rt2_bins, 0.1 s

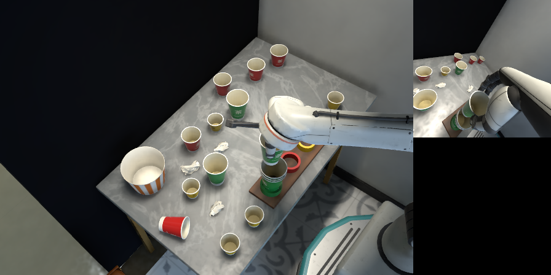R 491 107 266, 3 1 -100, 45 -89 1, 67, tips 22 20 176, 34 108 178, 9 108 178, -14 58 88, -30 56 80. Base. Camera 178 628 1152, 42 -38 -82, -74 -67 -7

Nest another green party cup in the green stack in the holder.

0 127 128 127 128 127 128 137 128 128 128 128 128 128 128 128 128 128 128 128 128 128 128 128 128 128
